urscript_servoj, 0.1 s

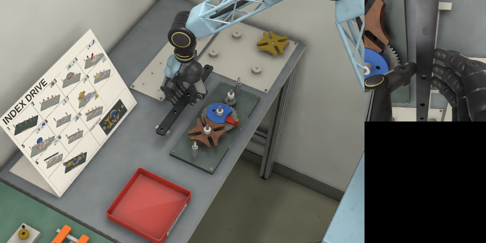R joints 31 42 35 98 -30 50 16, 741 -72 61, -2 0 -100, 100 1 -2, 24, tips 0 -26 175, 30 21 178, 0 21 178, -30 21 178. Torso joints 496. Base. Camera 154 940 1371, 32 -54 -78, -86 -51 0
servoj([0.5361, 0.7300, 0.6065, 1.7186, -0.5174, 0.8749, 0.2827])
rq_move(215)
set_thumb([0.000, -0.026, 0.175])
set_index([0.030, 0.021, 0.178])
set_middle([0.000, 0.021, 0.178])
set_ring([-0.030, 0.021, 0.178])
set_torso([0.496])
set_base([0.000, 0.000, 0.0000])

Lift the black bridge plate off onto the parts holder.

servoj([0.5096, 0.7728, 0.5835, 1.6842, -0.5371, 0.8554, 0.2909])
rq_move(240)
set_thumb([0.000, -0.005, 0.166])
set_index([0.030, 0.007, 0.174])
set_middle([0.000, 0.007, 0.174])
set_ring([-0.030, 0.008, 0.174])
set_base([0.000, 0.000, 0.0002])
